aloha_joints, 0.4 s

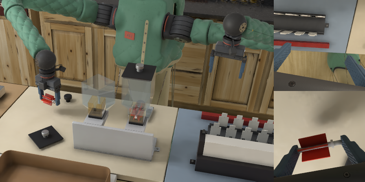R joints 118 42 -123 108 -75 71 65, 748 -197 80, 0 -1 -100, 13 99 -1, 84. L joints 130 82 -103 113 106 -112 34, 572 550 313, 0 0 -100, 0 -100 0, 110. Torso joints 496. Camera 1926 662 1012, -80 -29 -53, -36 93 4
[2.269, 1.431, -1.801, 1.974, 1.848, -1.949, 0.586, 1.00, 2.056, 0.728, -2.153, 1.885, -1.301, 1.245, 1.138, 0.76, 0.496]

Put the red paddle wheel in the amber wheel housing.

[2.269, 1.430, -1.801, 1.975, 1.848, -1.949, 0.588, 1.00, 2.069, 0.658, -2.055, 1.833, -1.259, 1.337, 0.672, 0.69, 0.496]
